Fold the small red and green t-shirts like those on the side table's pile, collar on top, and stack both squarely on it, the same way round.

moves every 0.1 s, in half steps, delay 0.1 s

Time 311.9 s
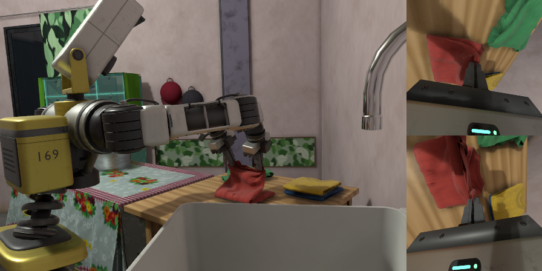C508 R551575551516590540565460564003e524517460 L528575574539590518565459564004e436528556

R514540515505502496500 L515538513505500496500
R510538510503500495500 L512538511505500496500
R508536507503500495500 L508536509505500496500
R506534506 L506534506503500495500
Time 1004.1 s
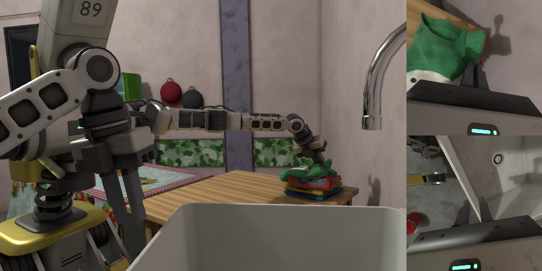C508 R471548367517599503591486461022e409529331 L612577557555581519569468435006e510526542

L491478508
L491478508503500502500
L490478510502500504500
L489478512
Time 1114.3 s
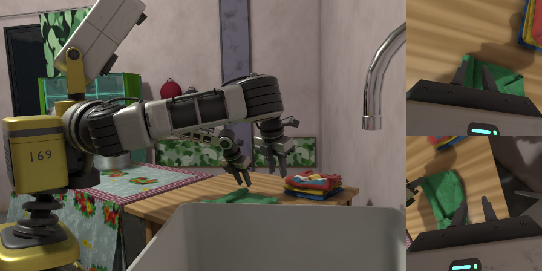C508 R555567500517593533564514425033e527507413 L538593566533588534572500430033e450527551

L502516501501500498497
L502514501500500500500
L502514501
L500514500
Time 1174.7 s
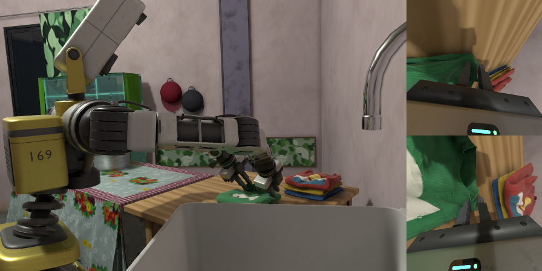C508 R562595540531578555561440552018e522529446 L541595567556579526561440552018e442533559

R507490504 L508488507
R508484502 L505482503
R504480500498500503500 L501480503496500502500
R499478497497500505500 L498480503494500506500
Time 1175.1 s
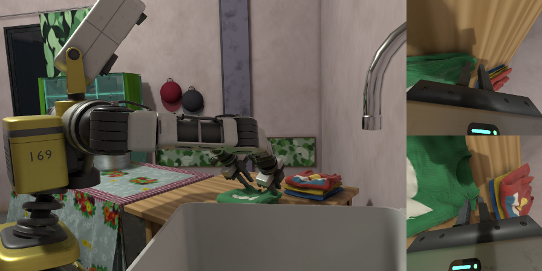C508 R563593541531578555561440552018e521529447 L543593568556578527561439551018e442532559

R496476495496498507500 L496476500493502505500
R495474493496498507500 L494472494493502505500
R494468490496500507500 L491468495494500506500
R494464487495500509500 L489464496494500506500
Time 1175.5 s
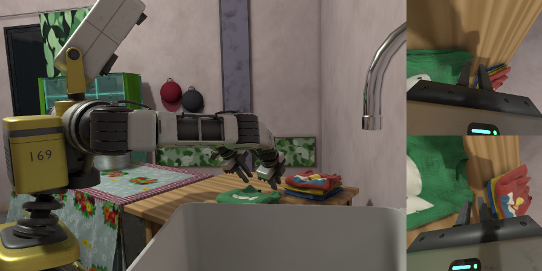C508 R563588540527581553563444554018e522526446 L542588568553582522563444554018e442529560

R490462485495500509500 L485462494493500505500
R487460483494498506500 L482460492493502505500
R486456480494498506500 L479456488494502506500e485468514
R484458479496500507500 L479456488494500506500
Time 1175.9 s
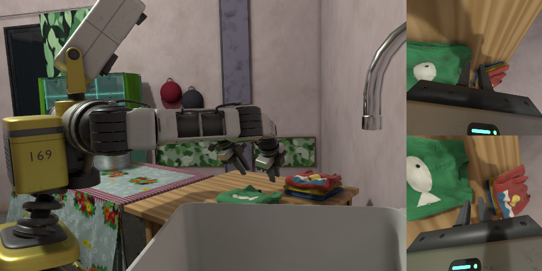C508 R561579537522584550566449556018e524521443 L539579567550585518566450556018e440525562

R489474487497500505500 L487472490
R496492495
hold
hold
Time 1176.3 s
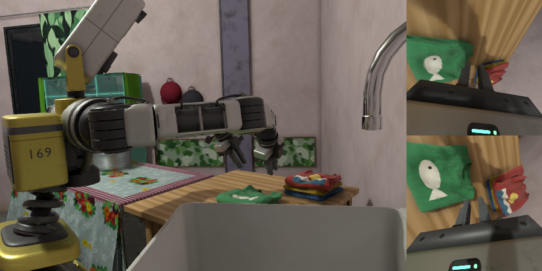C508 R558573534519586548567453557018e525516440 L536573565548586516567453557018e438521564

R494488483497500501500 L494494499507510508506
R488478465495498504500 L488492500513518517511
R484472456494498503500 L487488499518522522500
R483472458494498503500 L487490499518522522505
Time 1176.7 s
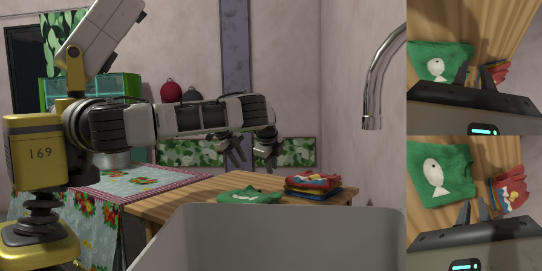C508 R557571531517587547567455559018e526514437 L535572565544588517573454550029e439519563

R483474458493498505500 L488490497518520522500
R483474458493498505500 L489492498519520520505
R480476458493498505500 L491492495517522519500
R479476460493498505500 L490494497516520521505
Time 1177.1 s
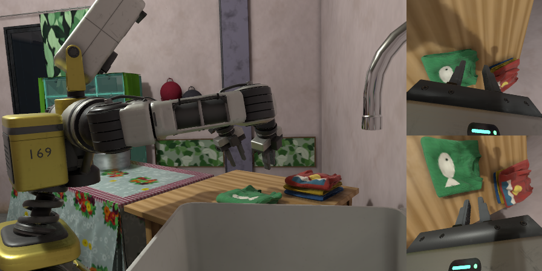C508 R553565521515589542568460562018e527510429 L532570564532592523587462531039e443516560

R478478462493496505500 L491494495518520522500
R476480461493496505500 L492494493519522520506
R475480463494498503500 L491494495517522519500
R474480464494498503500 L491496495516520521505
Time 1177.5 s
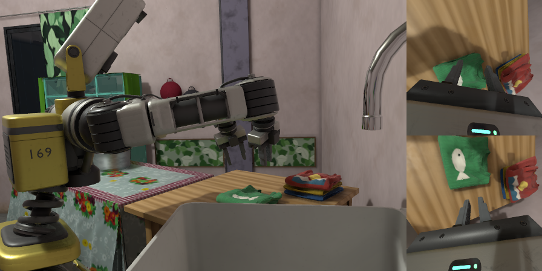C508 R548560513510592538567465565018e527507422 L530569563523593531595473512050e446514556

R473482463491498504500 L492498493518520522500
R472484465491498504500 L493500492517522519505
R469486466494498503500 L493498492511524513500
R468486468494500503500 L493500492505528507505e491490511
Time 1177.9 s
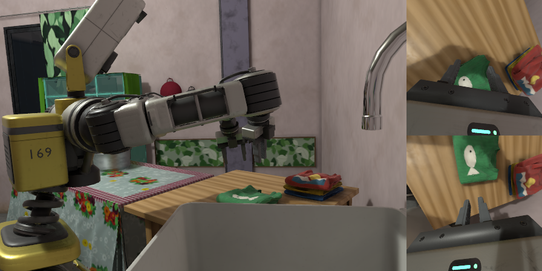C508 R542556505508594533567471568018e527504416 L529568562514591539599487494060e450513552

R466488467494502503500 L493500492501530505500e486488517
R466488467494502503500e495484476 L494500490500530504505
R467488465494500503500 L498500487500530504500
R467488465495500501500 L499500486502530504505
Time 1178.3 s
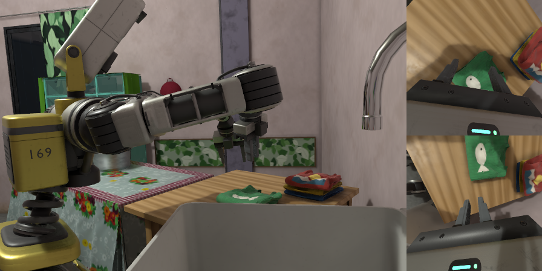C508 R535553498506596529568475569018e526501410 L527568560518591538596492472070e447510555

R467490465493500500500 L499502486502530504500
R467488465492500502500 L499502486500530504505
R467490465494500503500 L502502485500530504500
R465492464494502503500 L502504485501530505505
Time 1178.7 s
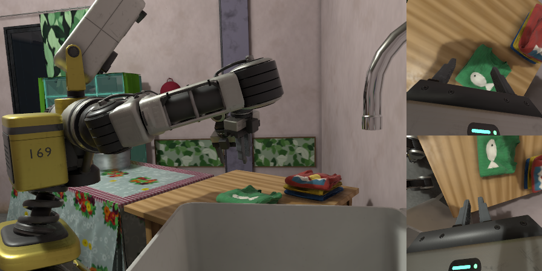C508 R528551490505597524568479570018e525499405 L527568557524591534587496451080e445510557

R465492464495502501500 L501504482502530504500
R464492466495500501500 L504504481501530503505
R464494463494500503500e491490479 L504504481500530504500
R467496465494500503500 L503506483501528505500
